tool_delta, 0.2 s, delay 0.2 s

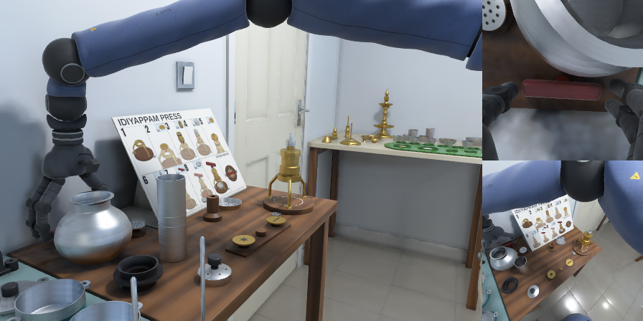R -377 310 779, -5 100 3, -52 0 -86, 118, tips 0 -70 177, 15 70 178, -15 71 178. Base. Camera 355, 0 21 98, 100 -1 0

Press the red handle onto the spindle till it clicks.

R501500507500500500490t500503500i500491500m500494500
